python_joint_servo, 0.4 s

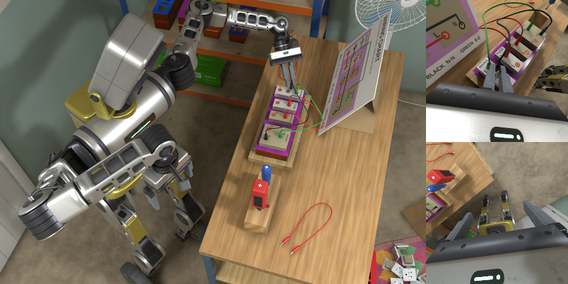R joints 135 31 -95 105 -48 98 -106, 330 -91 404, 0 0 -100, 0 -100 0, 110. L joints 101 125 -115 81 -41 70 -96, 222 579 117, 62 -46 -64, -60 -80 -1, 10. Torso joints 470. Base. Camera 878 -436 1505, -42 39 -82, 75 66 -7
right.servo_j([2.354, 0.546, -1.666, 1.824, -0.845, 1.708, -1.844])
right.gripper.move(0.110)
left.servo_j([1.766, 2.176, -2.014, 1.421, -0.719, 1.224, -1.680])
left.gripper.move(0.010)
torso.move(0.470)
base.move(0.000, 0.000, 0.000)

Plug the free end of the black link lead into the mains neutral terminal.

left.servo_j([1.753, 2.188, -2.008, 1.434, -0.724, 1.223, -1.678])
left.gripper.move(0.000)
